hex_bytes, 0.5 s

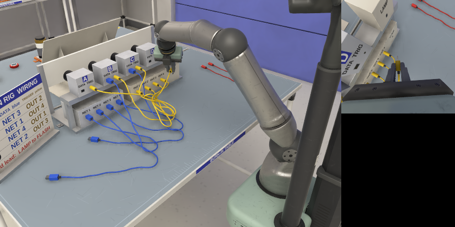R -14 611 1296, 8 90 43, 98 0 -19, 13. Base. Camera 752, -1 54 84, 100 2 0

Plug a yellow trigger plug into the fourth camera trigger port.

87B7927909F58063E1FFF800800800
